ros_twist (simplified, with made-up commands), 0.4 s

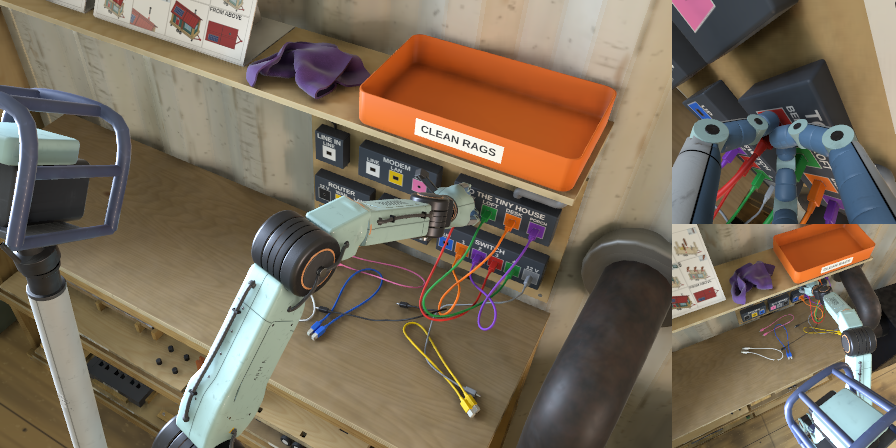R 725 -130 294, 85 -1 -53, 26 -86 44, 4, tips 0 -14 145, -4 -2 135, -9 8 144. Base. Camera -358 -457 1298, 61 37 -70, 52 -86 0

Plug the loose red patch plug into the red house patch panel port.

twist: {linear: {x: -0.023, y: 0.002, z: 0.004}, angular: {x: 0.00, y: 0.00, z: 0.00}}
gripper: {position: 0.015}
thumb: {thumb_x: 0.000, thumb_y: 0.000, thumb_z: 0.000}
index: {index_x: 0.000, index_y: 0.000, index_z: 0.000}
middle: {middle_x: 0.000, middle_y: 0.000, middle_z: 0.000}
cmd_vel: {linear: {x: 0.001, y: 0.000}, angular: {z: 0.000}}
